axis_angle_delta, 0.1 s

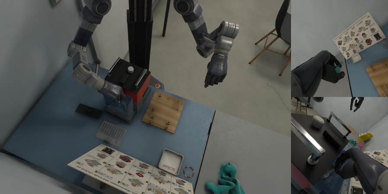R 426 -145 190, 2 13 -99, 27 95 13, 8, tips 15 35 124, 24 56 125, 6 60 125, -10 43 56, -22 42 51. L 457 272 345, 25 -10 -96, -91 33 -26, 6, tips 15 -32 124, 16 -62 126, 7 -44 74, -10 -40 66, -21 -39 59. Base. Camera 908 -66 1068, -48 7 -88, 7 100 4

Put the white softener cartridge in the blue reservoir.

right position: 0.0 0.0 -0.1; gripper: 1.1; thumb: 0.0 -0.2 0.0; index: 0.0 0.2 0.0; middle: 0.1 0.2 0.0; ring: 0.0 0.0 0.0; little: 0.0 0.0 0.0
left position: 0.0 0.0 0.0; gripper: 0.6; thumb: 0.0 0.0 0.0; index: 0.0 0.0 0.0; middle: 0.0 0.0 0.0; ring: 0.0 0.0 0.0; little: 0.0 0.0 0.0
base: 0.0 0.0 0.0
